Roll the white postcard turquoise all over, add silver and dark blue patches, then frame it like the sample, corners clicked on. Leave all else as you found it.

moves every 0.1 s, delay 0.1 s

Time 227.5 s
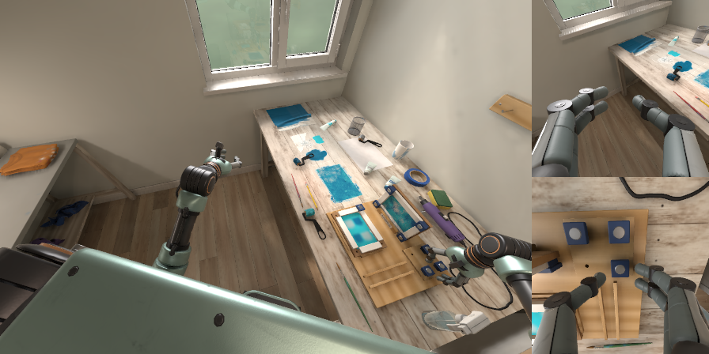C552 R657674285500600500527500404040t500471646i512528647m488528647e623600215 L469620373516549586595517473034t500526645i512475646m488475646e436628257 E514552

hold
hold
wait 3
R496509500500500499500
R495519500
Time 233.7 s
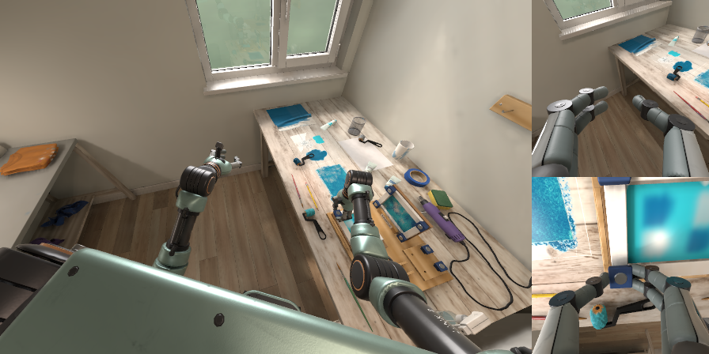C552 R586681344501600496526496403026t500479645i512522646m488522646e568615268 L469620373516549586595517473034t500526645i512475646m488475646e436628256 E514552

hold
hold
Rt500518493i500485495m500485495
Rt500506498i500495499m500495499
Rt500499500i500501500m500501500
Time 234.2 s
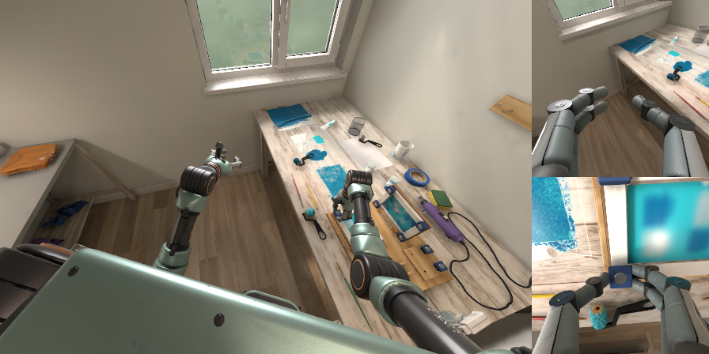C552 R586681344501600496526496403027t500478645i512522646m488522646e569615269 L469620373516549586595517473034t500526645i512475646m488475646e436628256 E514552

Rt500498500i500502500m500502500
Rt500497500i500503500m500503500
Rt500497499i500505500m500505500
R500501498
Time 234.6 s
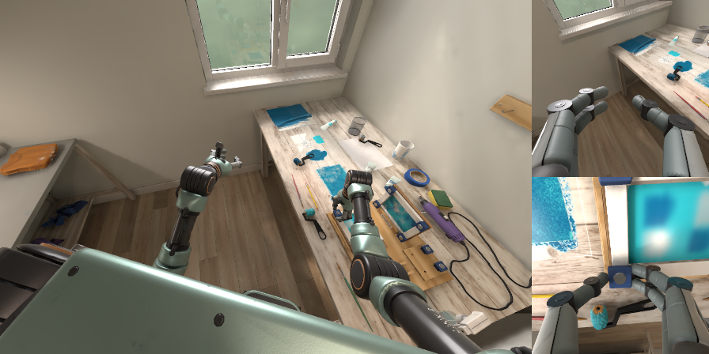C552 R586681344501600496526496403032t500474645i512524646m488524646e569615268 L469620373516549586595517473034t500526645i512475646m488475646e436628256 E514552

Rt500498500i500505501m500505501
R500500498
R500494497
R501489495
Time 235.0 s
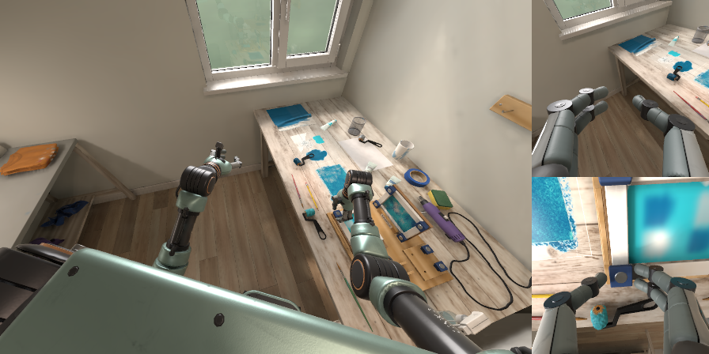C552 R586680343501600496526496403039t500472645i512528647m488528647e568615268 L469620373516549586595517473034t500526645i512475646m488475646e436628256 E514552

R503488489m500500499
R504490484t500499500i500499500m500499500
R504495484
R504500488
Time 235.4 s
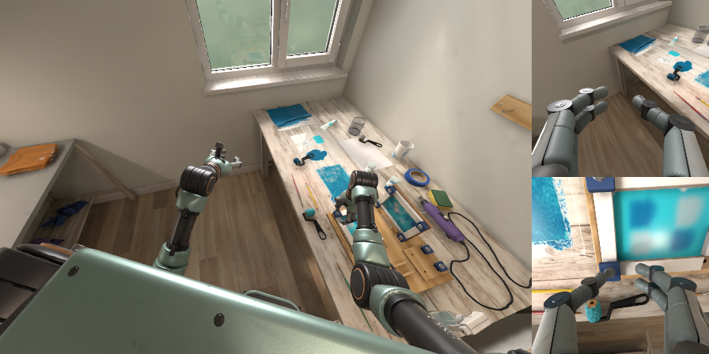C552 R587676338501600497526497403039t500472645i512528647m488528647e568618263 L469620373516549586595517473034t500526645i512475646m488475646e436628256 E514552

R502505493
R501508497
R500509499
R500511498t500498501
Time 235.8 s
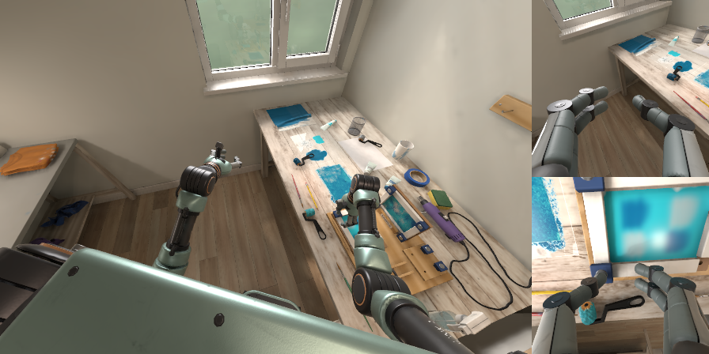C552 R588678337501600497526497403038t500473644i512528647m488528647e569619261 L469620373516549586595517473034t500526645i512475646m488475646e436628256 E514552

R501513498
R501515497t500495503
R501515496
Rt500491504
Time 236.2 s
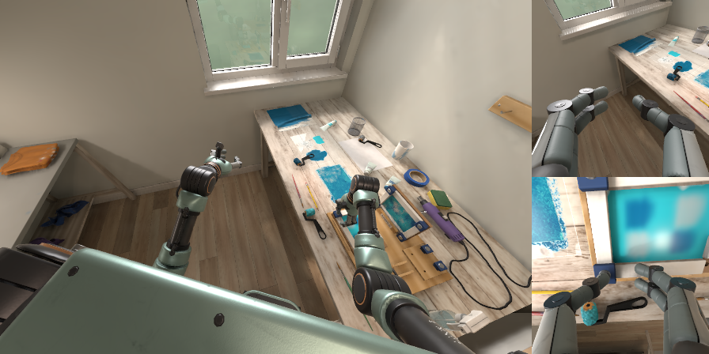C552 R588679339501600500526500403034t500477643i512528647m488528647e570619263 L469620374516548586595517473034t500526645i512475646m488475646e437628257 E514552

Rt500490505
Rt500488505
Rt500487505
R501508494t500486505
R501501495t500485505
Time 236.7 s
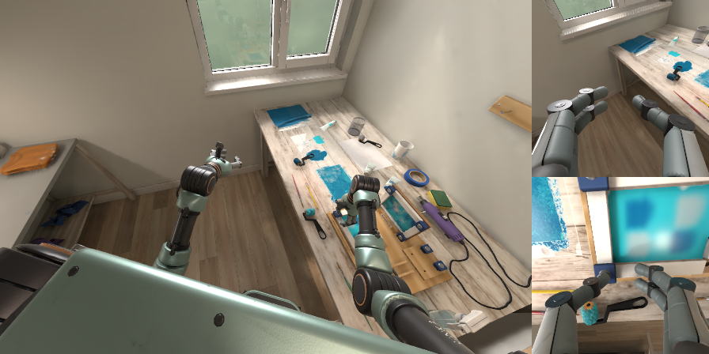C552 R588678339501600500526500403035t500476644i512528647m488528647e570620262 L469620374516548586595517473034t500526645i512475646m488475646e437628258 E514552

R501493497t500486504
R502486498497499499500t500488502
R506485494498494499500t500498500
R510490487499486500500t500507498
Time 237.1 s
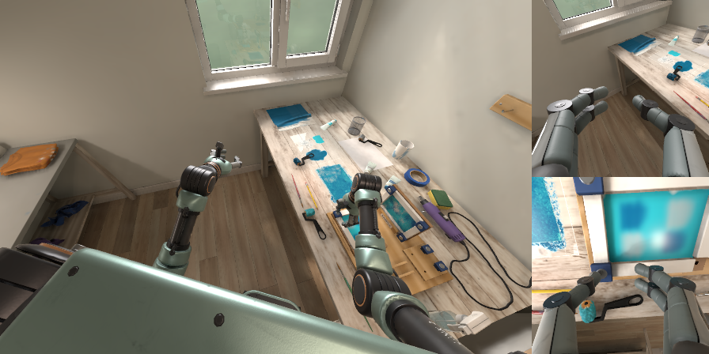C552 R588675337501600497527497404049t500462649i512528647m488528647e569619261 L469620373516549586595517473034t500526645i512475646m488475646e436628256 E514552

R516497481500474501500t500509497
R520499479500463502500
R523500478500456502500t500504499
R524500476500453502500
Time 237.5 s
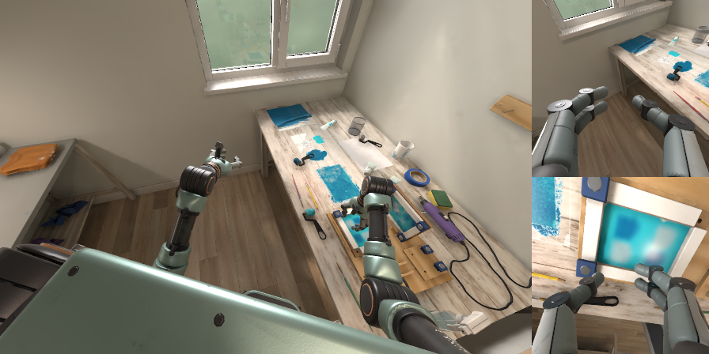C552 R595673330501600497559497419041t500469646i512528647m488528647e574622255 L469620373516549586595517473034t500526645i512475646m488475646e436628256 E514552

R524499476500453501500t500501500
R524499476500452501500
R523499476499453501500
R523499476499454501500
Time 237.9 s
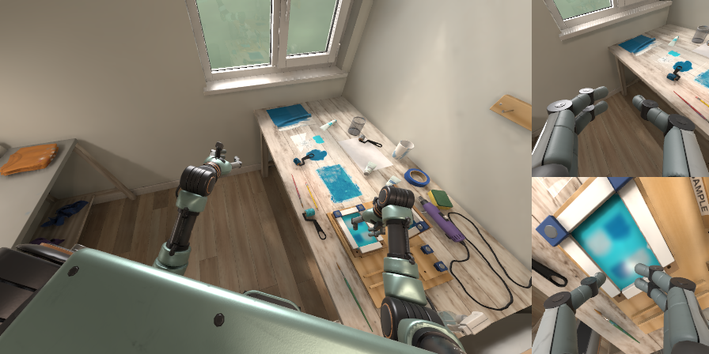C552 R606673319501600497599499486039t500471646i512528647m488528647e585623243 L469620373516549586595517472034t500526645i512475646m488475646e436628256 E514552

R524499476500452502500
R525500476500452502500
R524499476500453501500
R523499476500453501500
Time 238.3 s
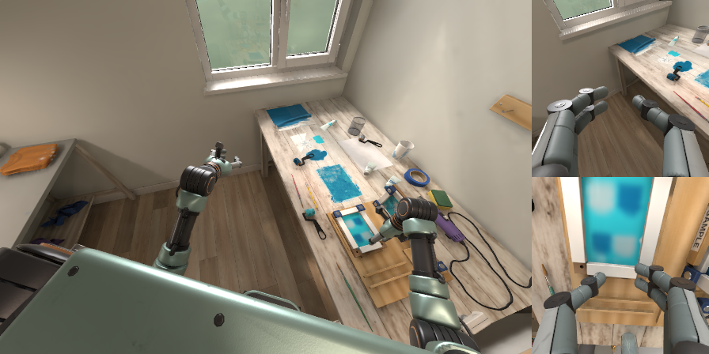C552 R616673310501600498588500547039t500471646i512528647m488528647e594622235 L469620373516549586595517472034t500526645i512475646m488475646e436628256 E514552

R523499476500453501500
R524499476500452501500
R525499478500452501500
R527499482500453501500
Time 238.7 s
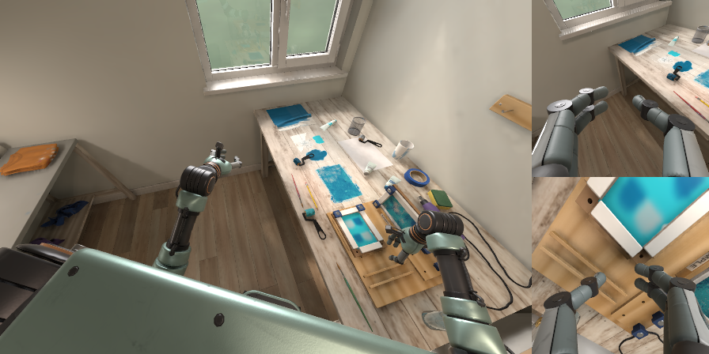C552 R626673300501600498536501593039t500471646i512528647m488528647e605617224 L469620373516549586595517472034t500526645i512475646m488475646e436628256 E514552

R530499488500452501500
R532499497500452501500
R531499504500453501500
R531499509500452500500
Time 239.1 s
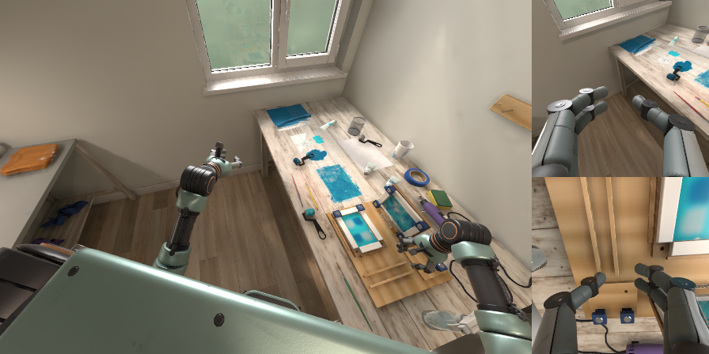C552 R641673295500600499458501591039t500471646i512528647m488528647e615609222 L469620373516549586595517473034t500526645i512475646m488475646e436628257 E514552

R530499510500453500500
R529499510500454500500
R528499510501455500500
R528499510501455500500
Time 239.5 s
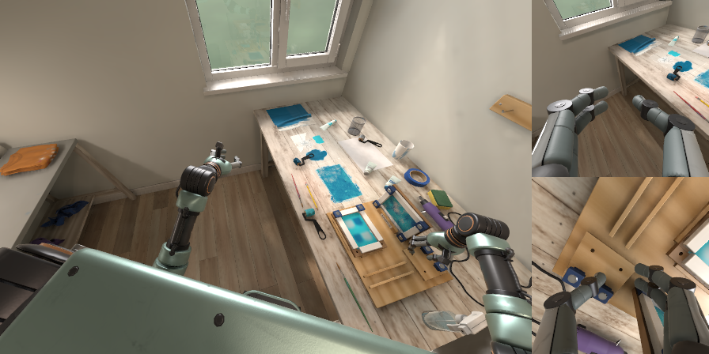C552 R653673299500600499414501551039t500471646i512528647m488528647e616608229 L469620373516549586595517473034t500526645i512475646m488475646e436628256 E514552

R526498509500459499500
R522498508500464499500
R516499506500472500500
R511499503501481500500
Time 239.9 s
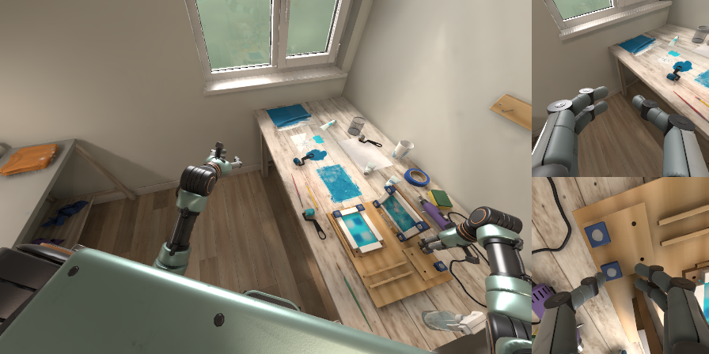C552 R664673303500600499400500492039t500471646i512528647m488528647e618604239 L469620373516549586595517473034t500526645i512475646m488475646e436628256 E514552

R506498501501490499500
R502498499500496499500
hold
hold
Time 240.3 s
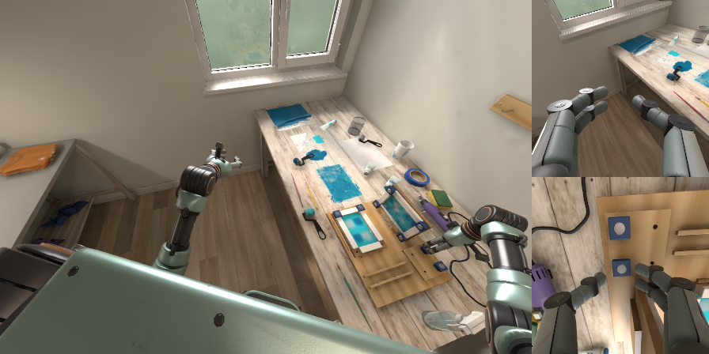C552 R668673304500600500404500473039t500471646i512528647m488528647e618602243 L469620373516549586595517473034t500526645i512475646m488475646e436628256 E514552

hold
hold
R498498500
R497498500
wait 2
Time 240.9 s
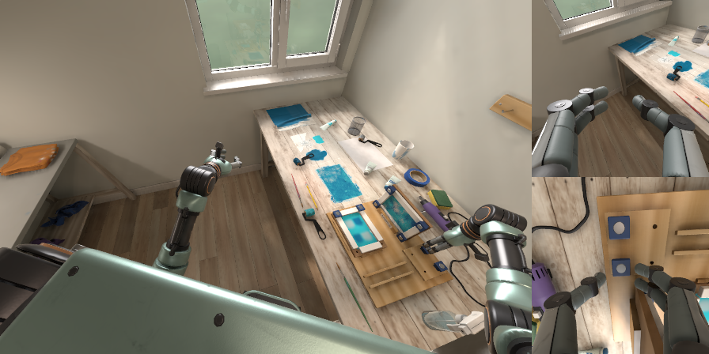C552 R667673305500600500404500474039t500471646i512528647m488528647e618603243 L469620373516549586595517473034t500526645i512475646m488475646e436628256 E514552

hold
R499510500
R499520500
R499520500
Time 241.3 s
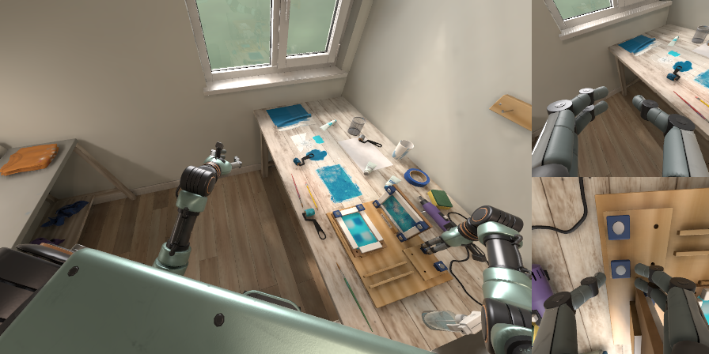C552 R667677305500600500404500474039t500471646i512528647m488528647e618603244 L469620373516549586595517473034t500526645i512475646m488475646e436628256 E514552

R499515500
R499508500
R499501499
hold
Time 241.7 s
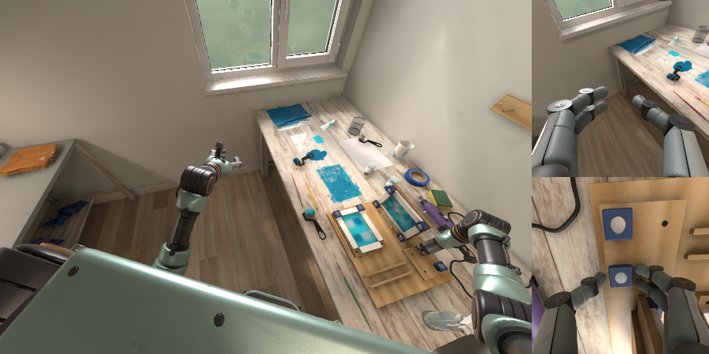C552 R667682305500600500404500474039t500471646i512528647m488528647e616603247 L469620373516549586595517473034t500526645i512475646m488475646e436628256 E514552

hold
Rt500505500i500495500m500496500
Rm500495500
Rt500505500i500495500m500495500
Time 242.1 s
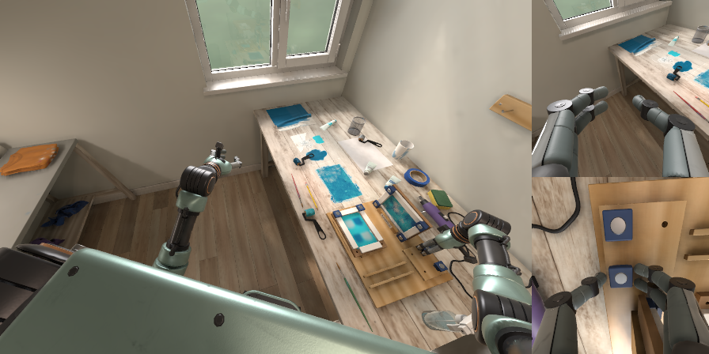C552 R667682305500600500404500474033t500474646i512525647m488525647e616603247 L469620373516549586595517473034t500526645i512475646m488475646e436628256 E514552

Rt500505500i500495500m500495500
Rt500507498i500495499m500495499
Rt500518493i500486495m500487495
R499497499t500527487i500479492m500479492
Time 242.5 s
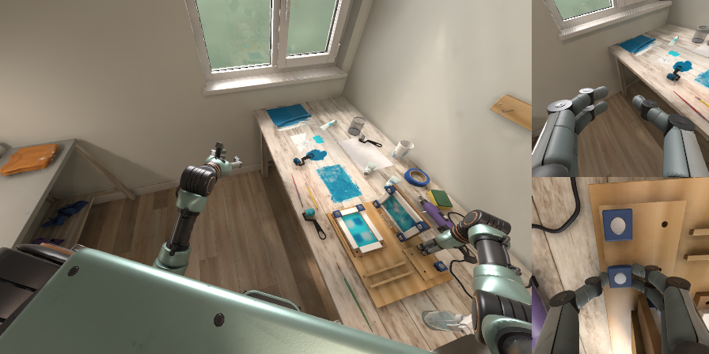C552 R667682305500600500404500474028t500477646i512522647m488523647e616603247 L469620373516549586595517473034t500526645i512475646m488475646e436628256 E514552

R499489499501501500500t500525489i500480493m500481493
R498480498i500480493m500480493
R495476497
R490479495t500523490m500481493
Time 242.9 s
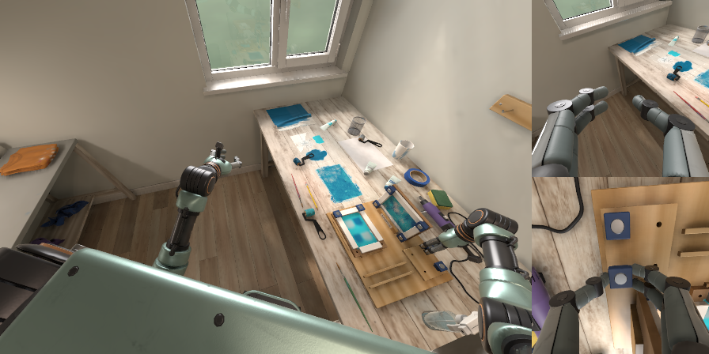C552 R667676304500600500403500474026t500479645i512522646m488522646e618604242 L469620373516549586595517473034t500526645i512475646m488475646e436628256 E514552

R479487492
R468495488500500501500
R457498483
R449498481500500501500
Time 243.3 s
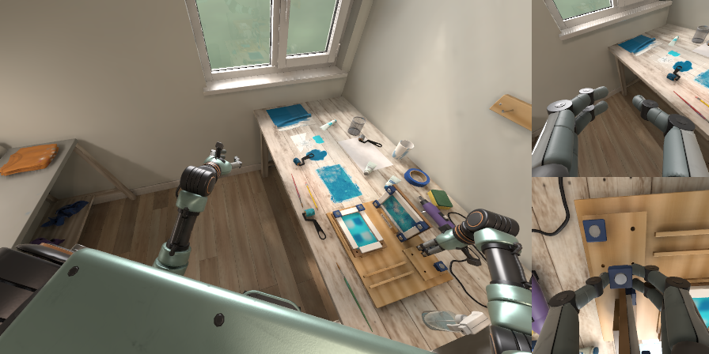C552 R656673301500600500403500474026t500479645i512522646m488522646e617606233 L469620373516549586595517473034t500526645i512475646m488475646e436628256 E514552

R450498483500500502500
R455498490
R462499506
R470500522499500501500
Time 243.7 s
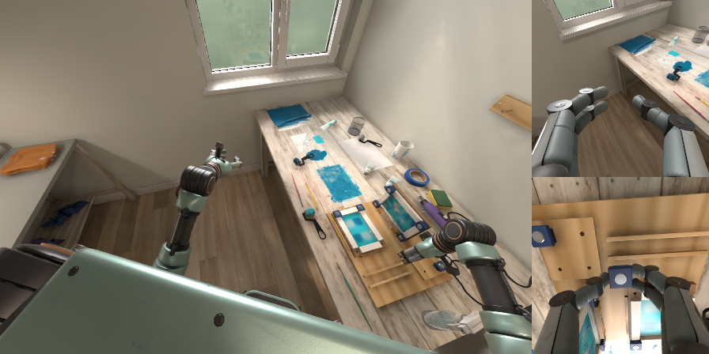C552 R636672296499600500403499474026t500479645i512522646m488522646e614610220 L469620374516549586595517473034t500526645i512475646m488475646e436628257 E514552

R477499533
R482499535500500501500
R487498529500500501500
R492498518
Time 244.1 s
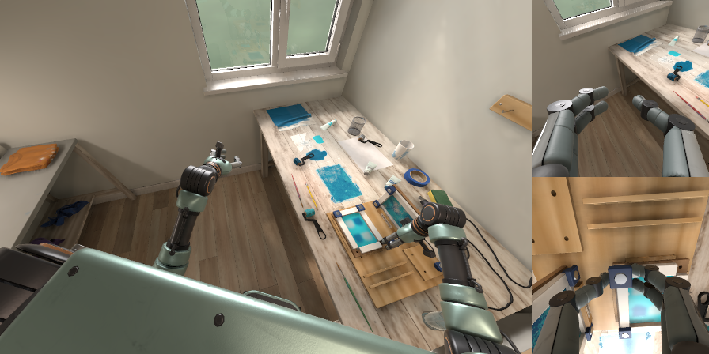C552 R626672310497600499403497475026t500479645i512522646m488522646e603617234 L469620373516549586595517473034t500526645i512475646m488475646e436628256 E514552

R496498508
hold
R500499499
hold
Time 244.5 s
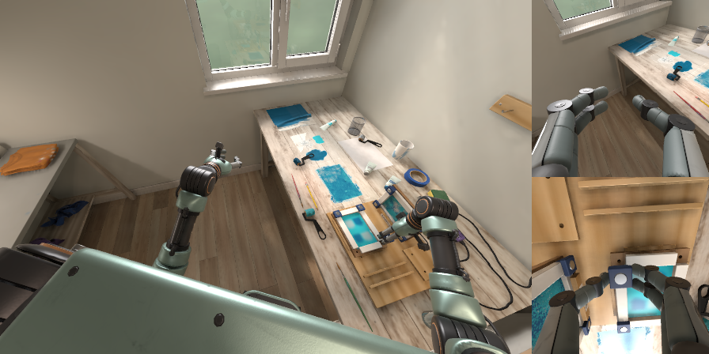C552 R625672313497600500403497474026t500479645i512522646m488522646e601617238 L469620373516549586595517473034t500526645i512475646m488475646e436628256 E514552

hold
hold
R501507496500499500500
R503514493500498500500
R502515495
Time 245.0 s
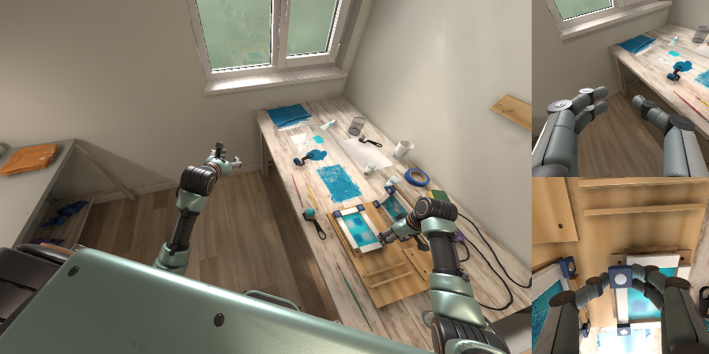C552 R626675312497600499404497474026t500479645i512522646m488522646e601617237 L469620373516549586595517473034t500526645i512475646m488475646e436628256 E514552

R500511498
R499508500
R498505500
R498504500
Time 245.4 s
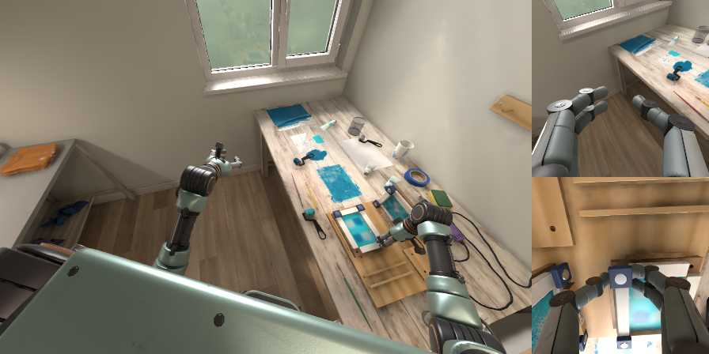C552 R626680311497600499404497473026t500479645i512522646m488522646e600618237 L469620373516549586595517473034t500526645i512475646m488475646e436628256 E514552

R499503499
R500501499
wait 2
Rt500512496i500490497m500490497
Rt500499500i500499500m500499500
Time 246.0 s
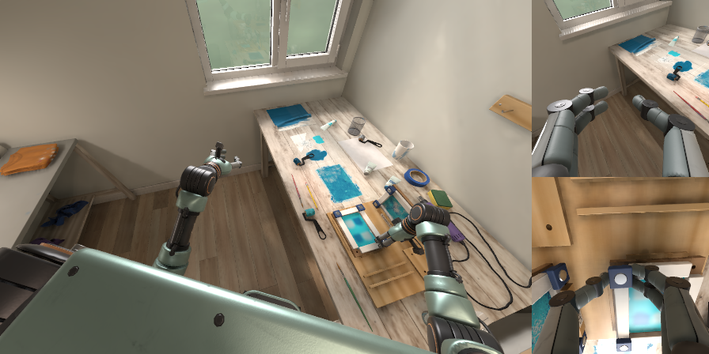C552 R626681311497600499404497473026t500479645i512522646m488522646e600618237 L469620373516549586595517473034t500526645i512475646m488475646e436628256 E514552

Rt500499500i500501500m500501500
Rt500498500i500503500m500503500
Rt500498499i500505500m500504500
Rt500497499m500505500
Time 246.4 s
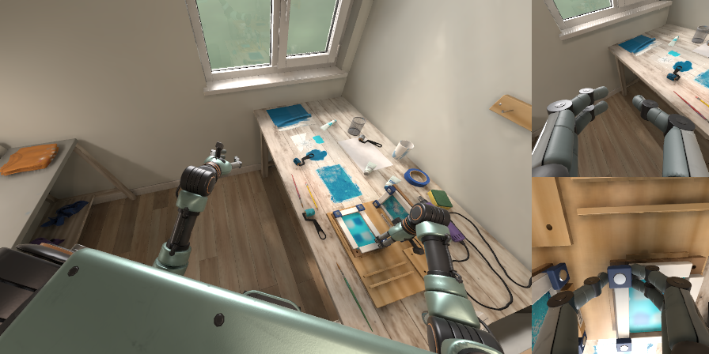C552 R626681311497600499404497473030t500476645i512522646m488523646e600618237 L469620373516549586595517473034t500526645i512475646m488475646e436628256 E514552

R499500499i500505500
Rm500504500
R498497499
R497491498i500503501m500503501
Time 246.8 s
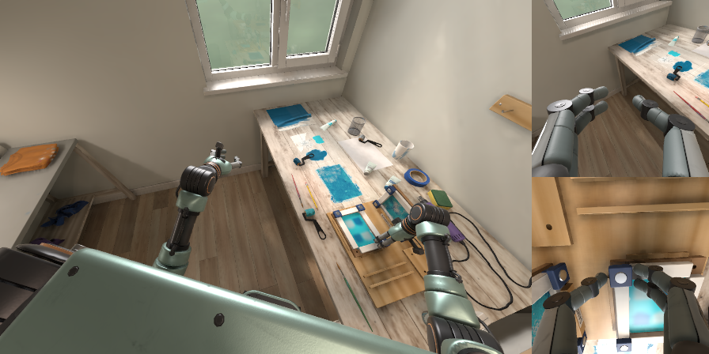C552 R626681311497600500404497473037t500473644i512527646m488527646e600618237 L469620373516549586595517473034t500526645i512475646m488475646e436628256 E514552

R493487497t500500501i500501501m500501501
R487489496t500499501
R484493495i500499500m500499500
R487498495
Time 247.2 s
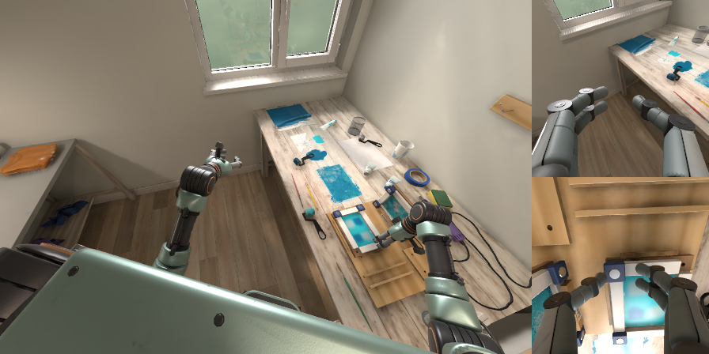C552 R623677310497600500404497473039t500472645i512529647m488529647e599619235 L469620373516549586595517473034t500526645i512475646m488475646e436628256 E514552

R492503497t500499500
R496507498
R498508499
R499510499
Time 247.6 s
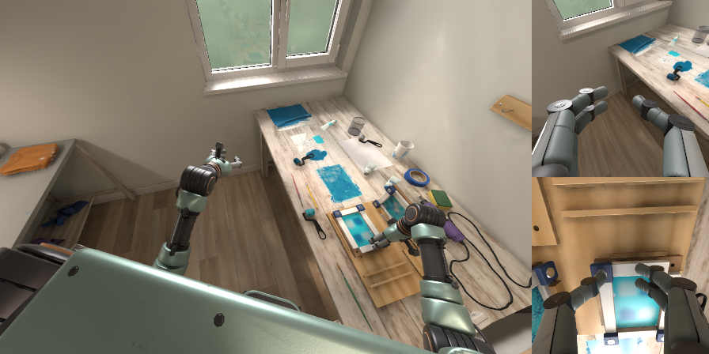C552 R620678310497600500404497473039t500472645i512528647m488529647e597620234 L469620373516549586595517473034t500526645i512475646m488475646e436628256 E514552

R499512499t500499501
R498515499
R498516498t500497503
Rt500496503
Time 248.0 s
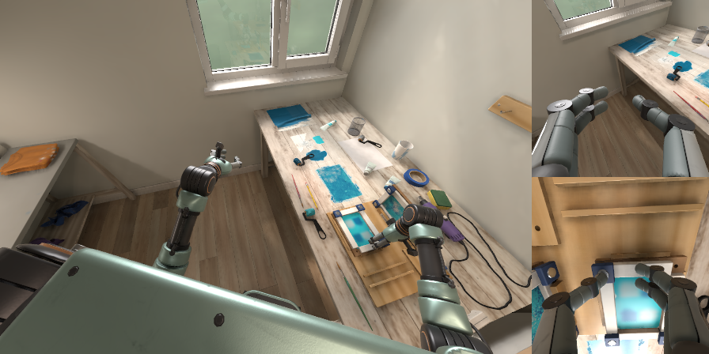C552 R621679311500600501404500473037t500474643i512528647m488529647e597621235 L469620374516548586595517473034t500526645i512475646m488475646e437628258 E514552

Rt500495504
Rt500494504
Rt500493504
R497512498
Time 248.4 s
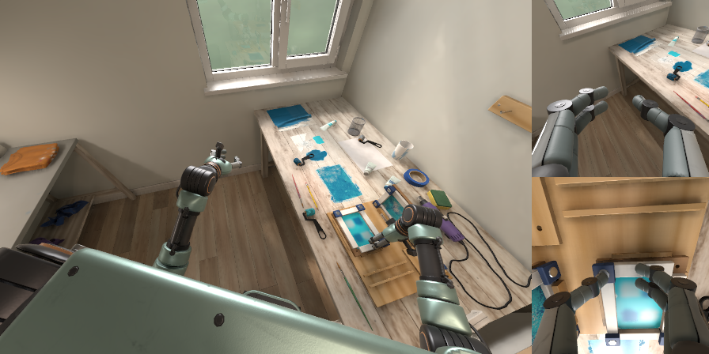C552 R621679311501600501404501473037t500474644i512528647m488529647e597621235 L469620374516548586595517473034t500526645i512475646m488475646e437628258 E514552

R498505498t500492504
R499497499
R501488499t500494503
R507485497
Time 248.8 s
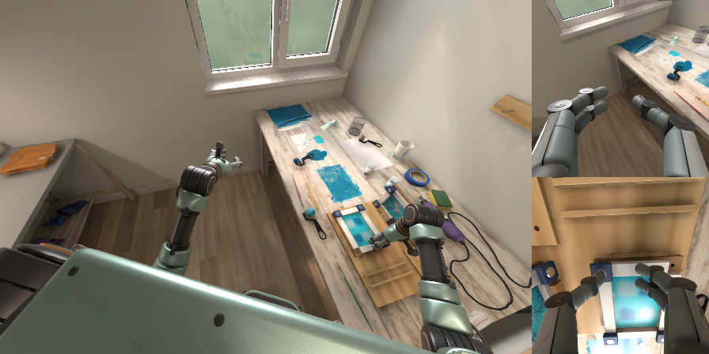C552 R619677310498600500404498473043t500468647i512528647m488529647e596621234 L469620374516549586595517473034t500526645i512475646m488475646e436628257 E514552

R515488493t500502499
R527494487t500505497
R539498483500500500500
R549499481500500499500
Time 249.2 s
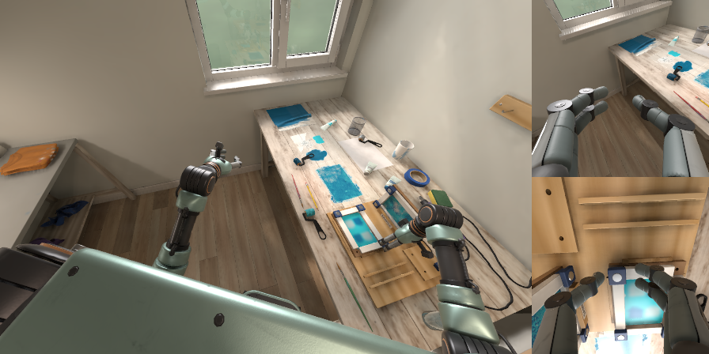C552 R631673305497600499404497473041t500470646i512528647m488528647e607615230 L469620373516549586595517473034t500526645i512475646m488475646e436628257 E514552

R553500480
R554499479501500499500
R555498478
R550499479500500498500
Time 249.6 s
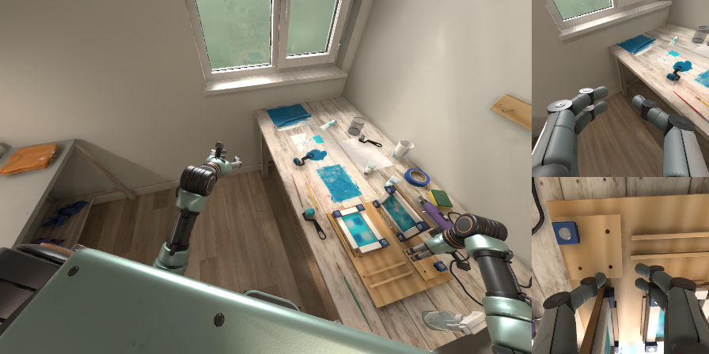C552 R654673296498600500404498473040t500471645i512528647m488528647e618606226 L469620373516549586595517472034t500526645i512475646m488475646e436628256 E514552

R545499482
R535499485
R523499490
R513499494
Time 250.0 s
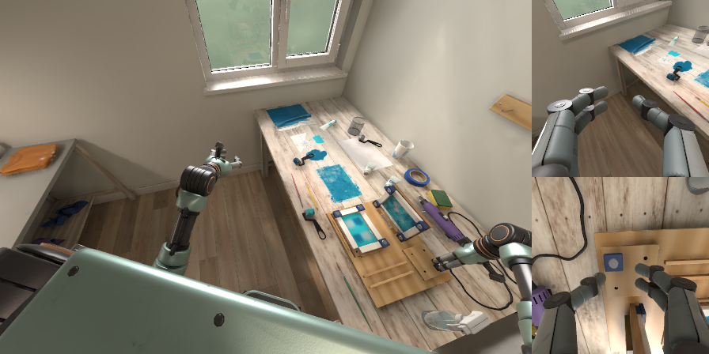C552 R669674290499600500404499473040t500471645i512528647m488528647e622601227 L469620373516549586595517473034t500526645i512475646m488475646e436628256 E514552

R504498497
hold
hold
hold
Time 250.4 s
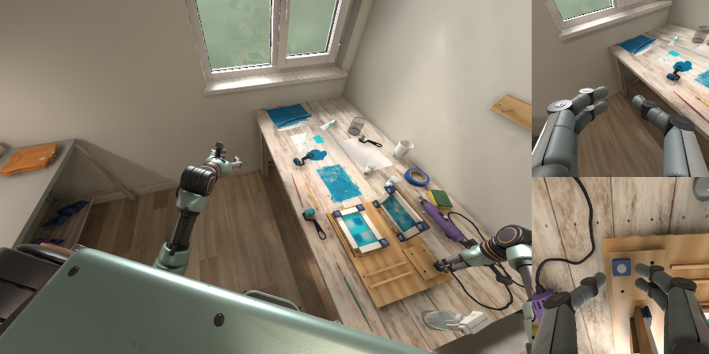C552 R672673289500600500404499473040t500471645i512528647m488528647e623600228 L469620373516549586595517473034t500526645i512475646m488475646e436628256 E514552

R498510500501501499500
R497520500501502499500
R497520500
R499515500
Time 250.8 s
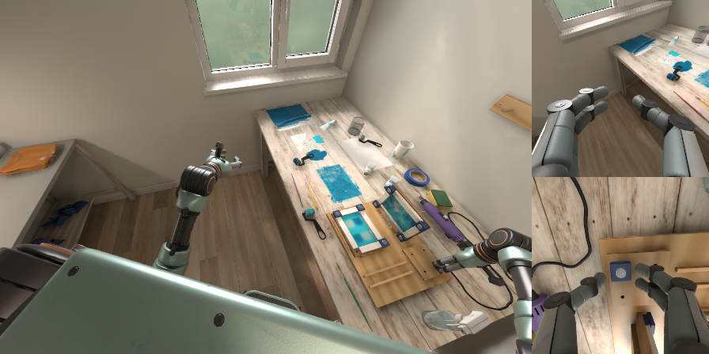C552 R671680289500600500403500475040t500471645i512528647m488528647e621603230 L469620373516549586595517473034t500526645i512475646m488475646e436628256 E514552

R499508499
hold
R499499499
hold
Rt500504500i500496500m500496500
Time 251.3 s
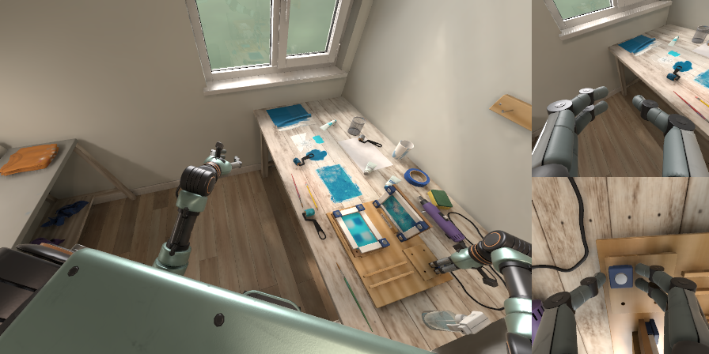C552 R671683289500600500403501475040t500471645i512528647m488528647e620603231 L469620373516549586595517473034t500526645i512475646m488475646e436628257 E514552

Rt500505500i500495500m500495500
Ri500495500m500495500
Rt500505500i500495500m500495500
Rt500502500i500498500m500498500
Rt500511496i500492497m500491497
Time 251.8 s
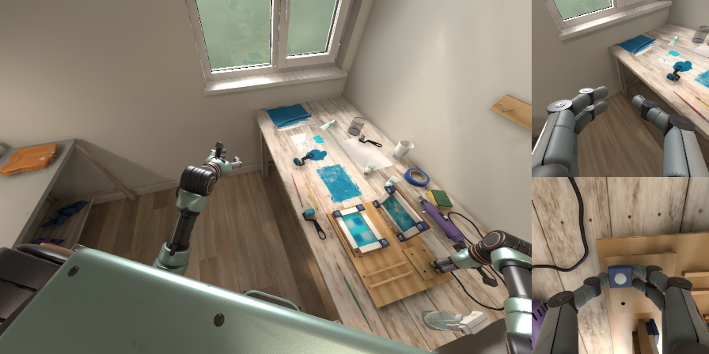C552 R671683289500600500403500475030t500476645i512523647m488523647e620603231 L469620373516549586595517473034t500526645i512475646m488475646e436628256 E514552

Rt500522491i500483494m500483494
Rt500529486i500477491m500477491
R499497499
R499488499t500528486i500476491m500476491
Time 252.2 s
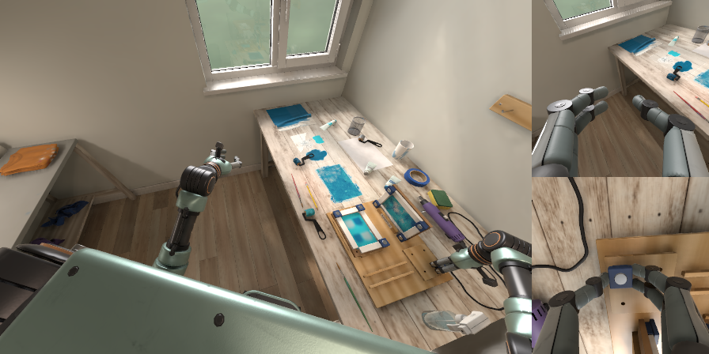C552 R671683289500600500403500475026t500479644i512522646m488522646e620603231 L469620373516549586595517473034t500526645i512475646m488475646e436628256 E514552

R498479499t500528487
R495476500
R488480501
R477487504
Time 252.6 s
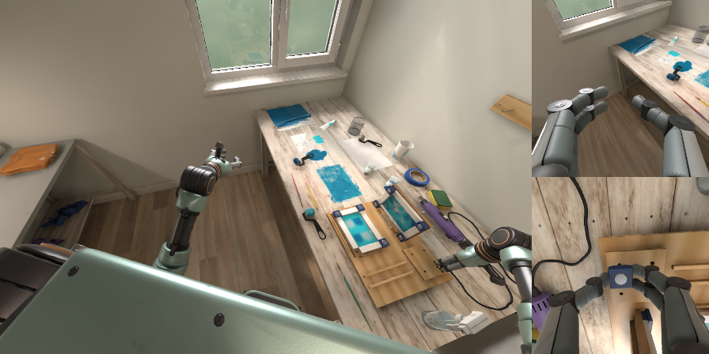C552 R670675290501600501403501475026t500479644i512522646m488522646e622601227 L469620373516549586595517473034t500526645i512475646m488475646e436628256 E514552

R466494506499500501500
R454498509
R445499511
R441499511500500501500t500527487i500477491m500477491
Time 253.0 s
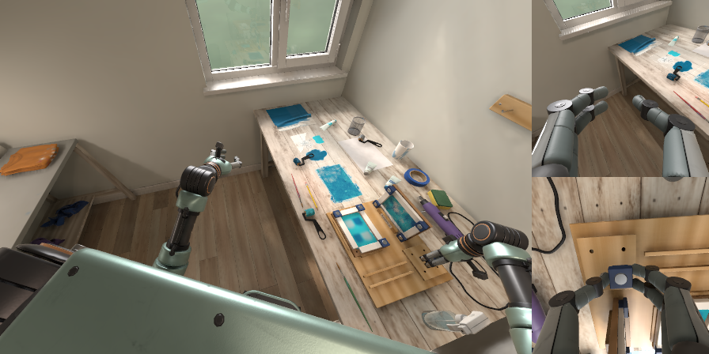C552 R654673293500600500403500475025t500479644i512522646m488522646e620604222 L469620373516549586595517473034t500526645i512475646m488475646e436628256 E514552

R440499512
R440499512
R441499512500500501500
R439499512
